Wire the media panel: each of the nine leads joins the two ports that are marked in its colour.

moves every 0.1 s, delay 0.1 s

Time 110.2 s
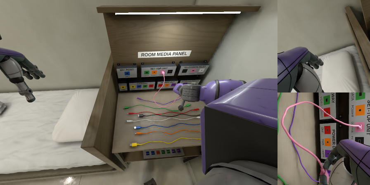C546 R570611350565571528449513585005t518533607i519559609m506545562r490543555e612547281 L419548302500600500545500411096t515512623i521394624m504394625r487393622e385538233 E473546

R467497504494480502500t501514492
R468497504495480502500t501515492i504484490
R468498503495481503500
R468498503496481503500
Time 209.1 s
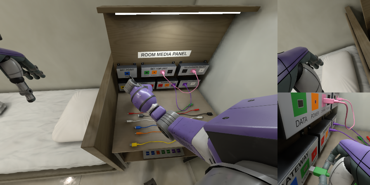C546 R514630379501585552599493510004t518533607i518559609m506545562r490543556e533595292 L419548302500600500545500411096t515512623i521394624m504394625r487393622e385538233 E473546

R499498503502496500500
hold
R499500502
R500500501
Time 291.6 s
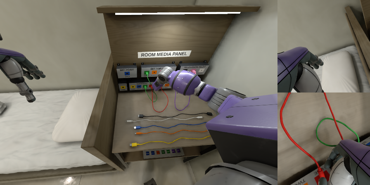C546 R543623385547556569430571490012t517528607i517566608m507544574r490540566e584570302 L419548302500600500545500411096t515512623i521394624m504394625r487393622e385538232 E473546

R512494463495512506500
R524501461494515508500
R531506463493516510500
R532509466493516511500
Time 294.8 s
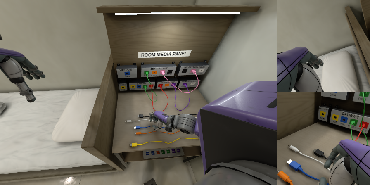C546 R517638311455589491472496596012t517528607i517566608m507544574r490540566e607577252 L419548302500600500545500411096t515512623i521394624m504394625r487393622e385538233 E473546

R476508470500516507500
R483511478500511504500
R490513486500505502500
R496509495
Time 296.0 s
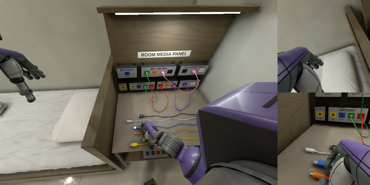C546 R501642301445584502496495600012t517528607i517566608m507544574r490540566e585595226 L419548302500600500545500411096t515512623i521394624m504394625r487393622e385538232 E473546

R500506498
R500502493
R501501486
R500501483e501495487
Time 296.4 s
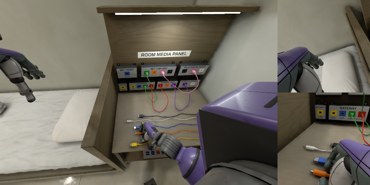C546 R501644300445583502496495600012t517528607i517566608m507544574r490540566e584595225 L419548302500600500545500411096t515512623i521394624m504394625r487393622e385538233 E473546

R500501486
R500505493
R500508500
R500507502
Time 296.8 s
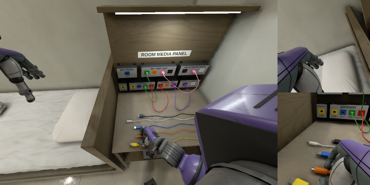C546 R501644295445583502496495600012t517528607i517566608m507544574r490540566e584593220 L419548302500600500545500411096t515512623i521394624m504394625r487393622e385538233 E473546

hold
hold
Rt499501500
Rt499503500i500497500
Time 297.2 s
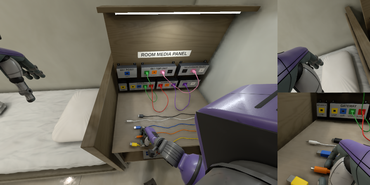C546 R501645295445583502495495600013t518527606i517566608m507544574r490540566e585593221 L419548302500600500545500411096t515512623i521394624m504394625r487393622e385538233 E473546

Rt499505500i500495500
hold
Rt499505500i501495500
Ri501495500
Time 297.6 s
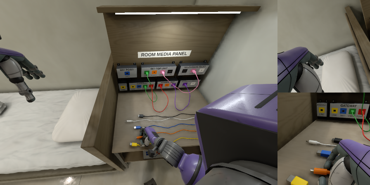C546 R501645295445583501495495600009t519529607i518562608m507544574r490540566e585593221 L419548302500600500545500411096t515512623i521394624m504394625r487393622e385538233 E473546

Ri501495500
Rt499504500i501495500
Rt498504500i500495500
Ri499500500
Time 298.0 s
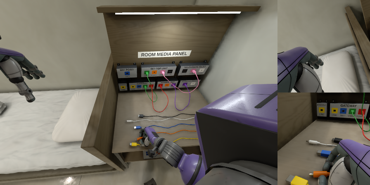C546 R501645295445583502495495600005t519531607i519557608m507544574r490540566e584593221 L419548302500600500545500411096t515512623i521394624m504394625r487393622e385538233 E473546

Rt499506497i501494496m500500499r500500499
Rt500513494i503488493m500500497r500500497
Rt500516491i503484490
Rm500500497r500500497
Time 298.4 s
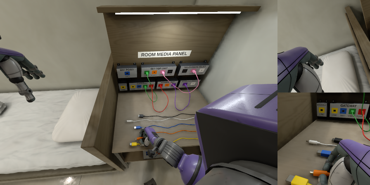C546 R501646295445583502496495600001t519533606i519555607m507544573r490540564e584593221 L419548302500600500545500411096t515512623i521394624m504394625r487393622e385538233 E473546

Rm500500497r500500497
Rt500516491m500500497
Rm500500497r500500497
hold
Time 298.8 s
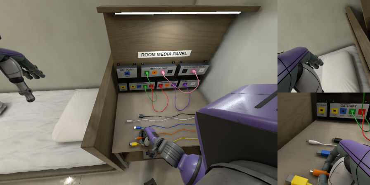C546 R501646295445583502496495600001t520534606i520555608m507544569r490540561e584593221 L419548302500600500545500411096t515512623i521394624m504394625r487393622e385538233 E473546

R501501501t500519489i503482488m500500497r500501497
R503494504t501523486i504479485m500500497
R507485510500501500500t501523485i504478484m500500497
R516481522498504503500i505479485m500500497r500501499
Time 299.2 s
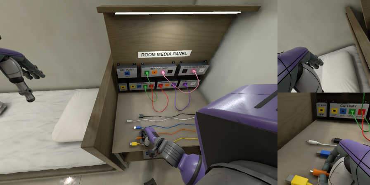C546 R502645296445584502496495600000t520534607i519555608m507544566r490541557e585593221 L419548302500600500545500411096t515512623i521394624m504394625r487393622e385538233 E473546

R526482532495507506500t500518489i504483488r500501498
R532487539493511509500t500514492i503487491m500501497
R532491538492513511500t499512494i502488493r500501499
R531492536491514511500m500501499
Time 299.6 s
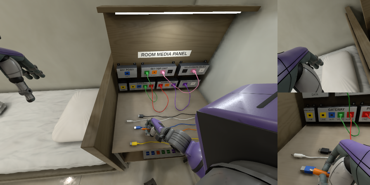C546 R511638307439579502505501600000t520534607i519554609m507544563r490542556e592590229 L419548302500600500545500411096t515512623i521394624m504394625r487393622e385538233 E473546

R529491531491514511500t499512493e515490518
R527488528490514511500e514489515
R525487523490513511500
R522484520490513510500
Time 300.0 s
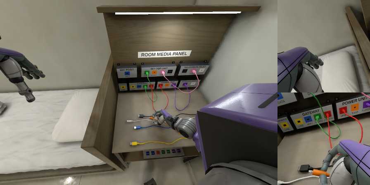C546 R522634321428569505523516596001t518534607i521554609m507545562r490543555e599587236 L419548302500600500545500411096t515512623i521394624m504394625r487393622e385538233 E473546

R520484517489514510500t502514492i500487491m500500501
R517481516489514510500t502512493i500488492
R515481515489513510500t503514492i501487491
R513480515489513509500t502513493
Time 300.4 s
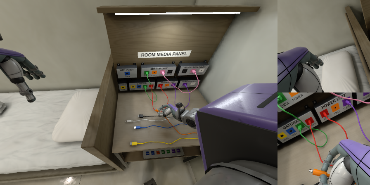C546 R531625329419558511538537585001t518534607i519554609m507545562r490543555e602584240 L419548302500600500545500411096t515512623i521394624m504394625r487393622e385538233 E473546

R511479515488513509500t502514492i503486491
R509478515488513509500t502517490i504484489
R507479516488513509500t502519489i504482487
R504480518488513508500t503521487i505481485
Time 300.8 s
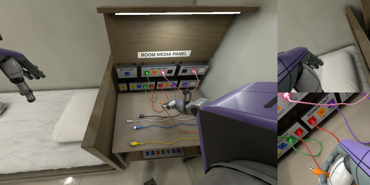C546 R535618335415550517546554571000t519534607i519554609m507545563r490543555e602584243 L419548302500600500545500411096t515512623i521394624m504394625r487393622e385538233 E473546

R502480520488513508500t503523485i505479483e498502526
R500480523487514508500t503522486i505479484e498501531
R498482524487514507500t502523485i505479483
R496484527487514507500t503523484i506478482
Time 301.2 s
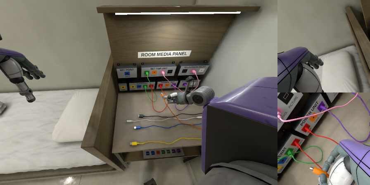C546 R536609343413543525550570551000t519535607i519554609m507545563r490543555e601585253 L419548302500600500545500411096t515512623i521394624m504394625r487393622e385538233 E473546

R493485529488514507500
R491486532488514507500
R489486535487514507500
R488488538487514506500
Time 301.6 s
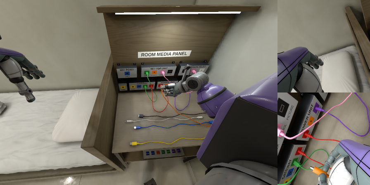C546 R533602357415539536549584524000t520535607i519554609m507545563r490543555e594585273 L419548302500600500545500411096t515512623i521394624m504394625r487393622e385538233 E473546

R487489541488514506500
R487491539489512505500
R488493536491511505500
R492496529495507503500
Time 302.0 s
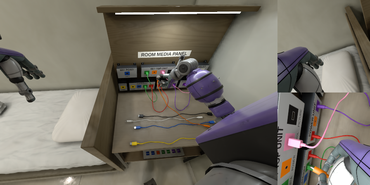C546 R528597373420540544544590500000t520535607i519554609m507545563r490543555e584582291 L419548302500600500545500411096t515512623i521394624m504394625r487393622e385538233 E473546

R495499520
R498499511t501521486i505479484
Rt501517490i504483488m500500499r499501499
R500500500t499514492i503485490m500501498
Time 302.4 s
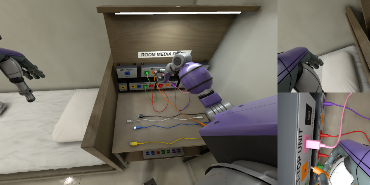C546 R526597381421539547542590496000t520535607i519554609m507545563r490543555e580581295 L419548302500600500545500411096t515512623i521394624m504394625r487393622e385538233 E473546

Rt499512493i503487492m500500499
hold
Rm500500501r500500501
hold
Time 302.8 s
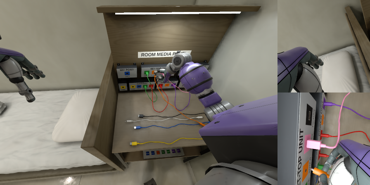C546 R526597381421539547542590496000t518534607i519554609m507545561r489544554e580581295 L419548302500600500545500411096t515512623i521394624m504394625r487393622e385538233 E473546

hold
hold
hold
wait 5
R500500501498495499500
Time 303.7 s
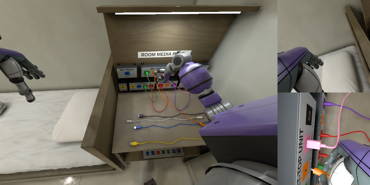C546 R526597381421539547542590496001t518534607i519554609m507546562r489544555e580581295 L419548302500600500545500411096t515512623i521394624m504394625r487393622e385538233 E473546

R501499501497491499500
R502498502497488500500
R501499501497488500500t501515492i503485490
R500499503497487500500t502517490i504483488
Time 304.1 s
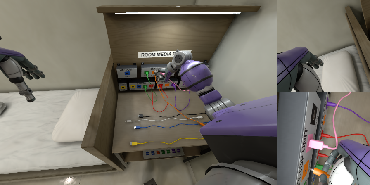C546 R527597381416541535543590498001t518534607i519554609m507546562r489544555e580578298 L419548302500600500545500411096t515512623i521394624m504394625r487393622e385538233 E473546

R500499504497487499500t502520488i505481486
R500499504498492500500t502522486i505479484
R499499504499496500500t502524484i505478482
Ri506477481
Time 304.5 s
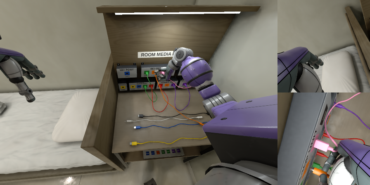C546 R527597381413543523544590500000t518534607i519554609m507546562r489544555e579576301 L419548302500600500545500411096t515512623i521394624m504394625r487393622e385538233 E473546

hold
hold
hold
R496500502502500501500
R494500502504500501500
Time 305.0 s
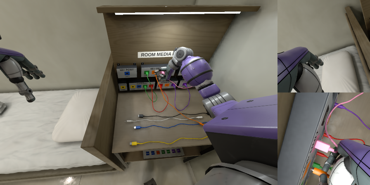C546 R527596381412543523544590500000t518535607i519554609m507546562r489544555e578575301 L419548302500600500545500411096t515512623i521394624m504394625r487393622e385538233 E473546

R495501503503500501500
R496500503
hold
hold
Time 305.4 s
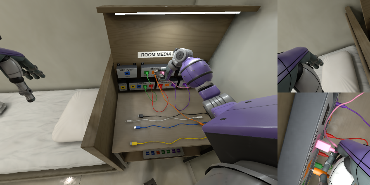C546 R526596382412541525543590502000t518535607i519554609m507546562r489544555e579577300 L419548302500600500545500411096t515512623i521394624m504394625r487393622e385538233 E473546

R497500502
hold
hold
hold
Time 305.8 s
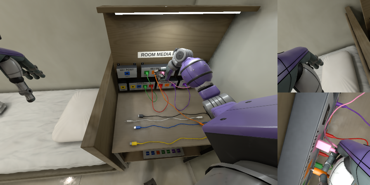C546 R526597382412541525542591502000t518535607i519554609m507546562r489544555e578577300 L419548302500600500545500411096t515512623i521394624m504394625r487393622e385538233 E473546

hold
hold
hold
hold
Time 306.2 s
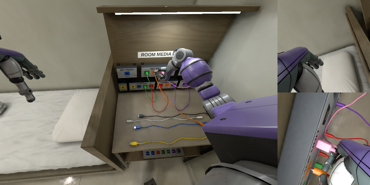C546 R526597382412541525542591502000t518535607i519554609m507546562r489544555e578577300 L419548302500600500545500411096t515512623i521394624m504394625r487393622e385538233 E473546

R497499502500498500500
hold
R497499503500498500500
R497500504
R497500505
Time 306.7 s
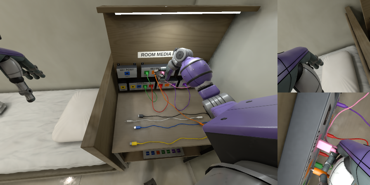C546 R526596382412541524542590502000t518535607i519554609m507546562r489544555e578576301 L419548302500600500545500411096t515512623i521394624m504394625r487393622e385538233 E473546

R497500506
hold
hold
hold
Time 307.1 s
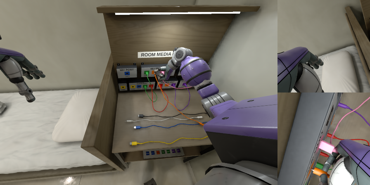C546 R526596383412541524543590503000t517535607i519554609m507546562r489544555e577576302 L419548302500600500545500411096t515512623i521394624m504394625r487393622e385538233 E473546

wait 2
R497500504
R497499505
R496499506
R496499506
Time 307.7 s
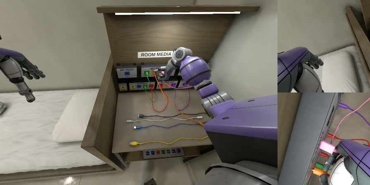C546 R526596384412541524543590502000t517535607i519554609m507546562r489544555e577576302 L419548302500600500545500411096t515512623i521394624m504394625r487393622e385538233 E473546

R496499507
R496498508
R496498509
hold
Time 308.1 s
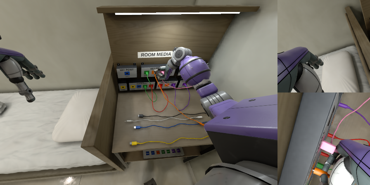C546 R526596384412541524542591502000t517535607i519555609m507546562r489544555e576575303 L419548302500600500545500411096t515512623i521394624m504394625r487393622e385538233 E473546

R497498509
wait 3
R496498509
hold
R496497510
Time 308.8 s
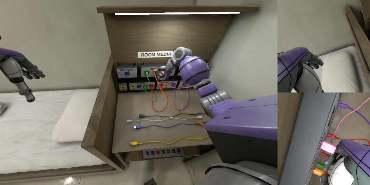C546 R526596385412541525542591502000t516535606i519555609m507546562r489544555e576575303 L419548302500600501545500411096t515512623i521394624m504394625r487393622e385538233 E473546

R496497510
hold
R496497509501497500500
hold
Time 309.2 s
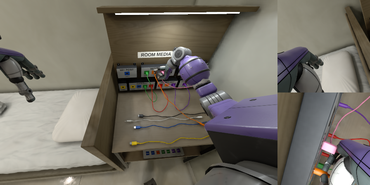C546 R526596385412540526542591501000t517535607i519555609m507546562r489544555e576575304 L419548302500600501545500411096t515512623i521394624m504394625r487393622e385538233 E473546

hold
R497498506
R497499504
R497499502
R497500501
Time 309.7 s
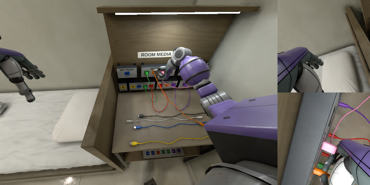C546 R526596385412540526542591501000t517535607i519554609m507546562r489544555e576576302 L419548302500600500545500411096t515512623i521394624m504394625r487393622e385538233 E473546

R497500501
hold
hold
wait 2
Rt503522485i505479483m500499501r501499501
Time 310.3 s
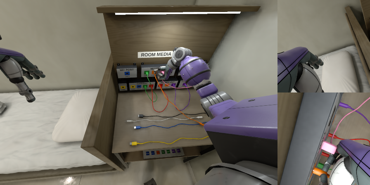C546 R526596384412540525542591502000t518535607i519554609m507546562r489544555e577576302 L419548302500600500545500411096t515512623i521394624m504394625r487393622e385538233 E473546

Rt502513492i503489491m500499505r501498504
Rt500502498i500502497m500497508r501497508
Rt500498500i500507499m500499507r500499507
Rt499497500i499507499r500499506
Ri499506500m500500502r500499504
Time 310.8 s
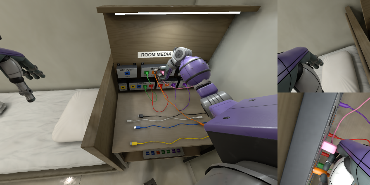C546 R526596384412540524542591502004t518533606i518560608m507543570r490541564e577576302 L419548302500600500545500411096t515512623i521394624m504394625r487393622e385538233 E473546

Rm499500504
hold
hold
hold
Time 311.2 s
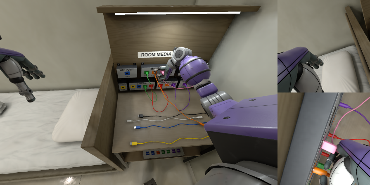C546 R526596384412540524542591502007t517532606i518564608m506543574r490540566e576575303 L419548302500600500545500411096t515512623i521394624m504394625r487393622e385538233 E473546

Ri500499500
Ri500498500
Rt500501500
Ri500498500
Ri500498500
Ri500498500
Ri500498500
R497500499i500498500
R497501492
R497501488
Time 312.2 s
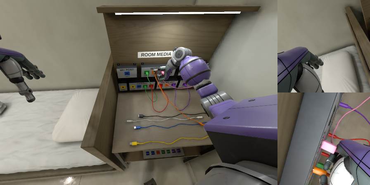C546 R526596383412540524542591503004t517533606i518561608m506543574r490540566e577576301 L419548302500600500545500411096t515512623i521394624m504394625r487393622e385538233 E473546

R496501488
R497499492i500499499
R499500497
Ri500500499
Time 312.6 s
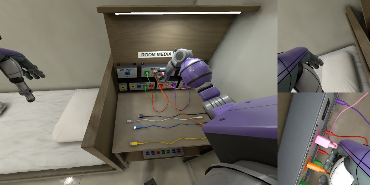C546 R525596380411540523542591503004t517533606i518561608m506543574r490540566e579577300 L419548302500600500545500411096t515512623i521394624m504394625r487393622e385538233 E473546

Ri500501500
hold
hold
hold
